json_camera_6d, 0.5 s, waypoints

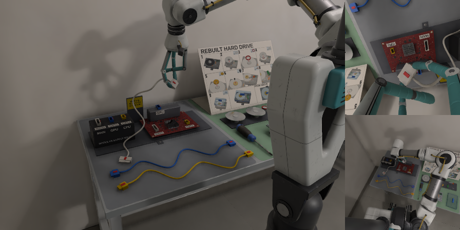R 16 -129 1064, 1 76 65, -94 -21 26, 62, tips 0 53 154, 25 15 201, -25 14 201. Base. Camera 607, 1 -89 -47
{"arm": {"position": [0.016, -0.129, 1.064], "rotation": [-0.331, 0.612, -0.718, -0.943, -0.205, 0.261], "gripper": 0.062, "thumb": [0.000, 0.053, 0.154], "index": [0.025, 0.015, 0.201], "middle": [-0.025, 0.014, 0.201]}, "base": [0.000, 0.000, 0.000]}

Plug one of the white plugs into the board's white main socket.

{"arm": {"position": [-0.037, -0.072, 1.108], "rotation": [0.185, 0.444, -0.877, -0.948, -0.154, -0.278], "gripper": 0.047, "thumb": [0.000, 0.053, 0.154], "index": [0.007, 0.013, 0.196], "middle": [-0.006, 0.013, 0.196]}, "base": [0.000, 0.000, 0.000]}
